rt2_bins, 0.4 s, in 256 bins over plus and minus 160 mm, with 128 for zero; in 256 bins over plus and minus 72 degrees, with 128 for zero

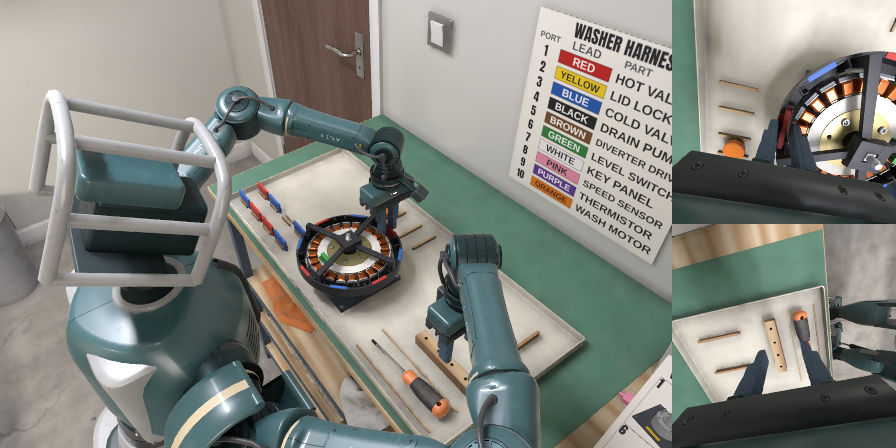R 407 -233 156, 0 1 -100, -100 -1 0, 46. L 530 118 96, -1 0 -100, -100 0 1, 18. Base. Camera 19 -561 878, 36 65 -67, 83 -55 -7

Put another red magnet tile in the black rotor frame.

0 128 128 128 128 128 128 149 126 131 144 128 128 128 195 128 128 128
